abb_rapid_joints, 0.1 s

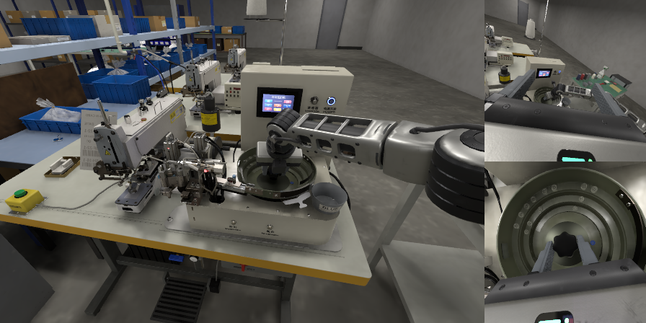R joints 91 1 -106 51 -100 59 50, 646 2 888, 46 5 -88, 12 -99 0, 44. L joints 74 52 7 134 -93 89 40, 330 208 1326, 81 -58 -7, -57 -81 10, 110. Torso joints 370. Camera 127 14 1262, 82 13 -56, 16 -99 0
T_ROB_R: MoveAbsJ [91.3,1.1,-105.9,51.0,-100.3,58.9,49.7], vmax, fine, tool0;
T_ROB_R: g_MoveTo 43.9;
T_ROB_L: MoveAbsJ [73.7,52.5,6.7,133.7,-92.7,89.3,40.0], vmax, fine, tool0;
T_ROB_L: g_MoveTo 110.0;
Set_torso [370.1];

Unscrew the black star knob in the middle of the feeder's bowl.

T_ROB_R: MoveAbsJ [89.1,6.3,-100.6,52.1,-93.2,54.3,19.1], vmax, fine, tool0;
T_ROB_R: g_MoveTo 33.9;
